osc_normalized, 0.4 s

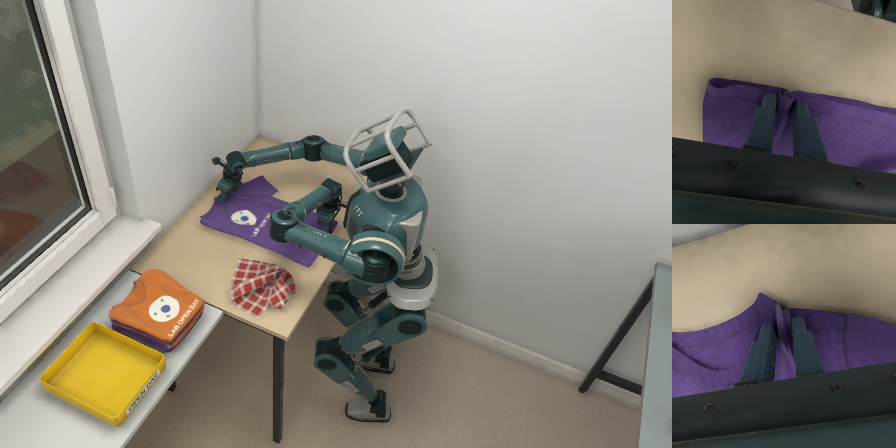R 649 -230 16, 28 -9 -96, -29 -96 0, 17. L 229 -133 15, 0 1 -100, 29 96 1, 17. Base. Camera 90 1478 1649, 5 -71 -70, -99 -14 7

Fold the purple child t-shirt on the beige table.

[0.010, 0.025, 0.000, -0.005, -0.001, 0.002, 0.88, 0.011, 0.025, 0.000, -0.001, -0.002, -0.001, 0.88, 0.000, 0.000, 0.000]
